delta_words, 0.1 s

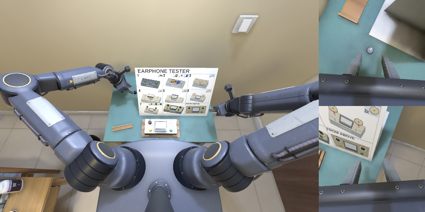R 304 660 323, -18 91 38, 91 0 41, 47. L -183 715 485, 39 91 14, 35 -1 -94, 43. Base. Head 0 63. Camera 1563, 0 89 45, 100 0 0

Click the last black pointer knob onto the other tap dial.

R right 0 L right 1 down 1 away 4 cw 1 B500500500
